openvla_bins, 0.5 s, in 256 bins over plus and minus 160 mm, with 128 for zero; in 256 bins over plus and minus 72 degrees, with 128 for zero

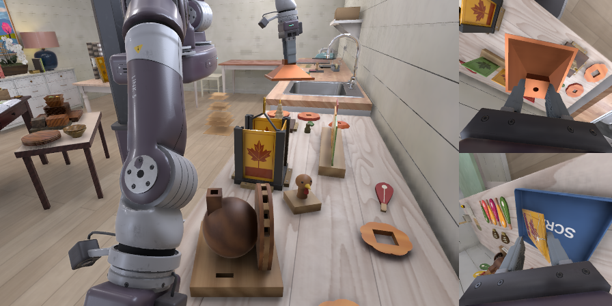R -104 244 226, -13 97 -22, 22 24 95, 45. L 218 -339 916, 16 91 39, -4 -39 92, 41. Base. Camera 406, -3 -90 -43

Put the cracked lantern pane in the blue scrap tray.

133 154 156 137 129 126 151 128 128 128 128 128 128 84 128 128 128
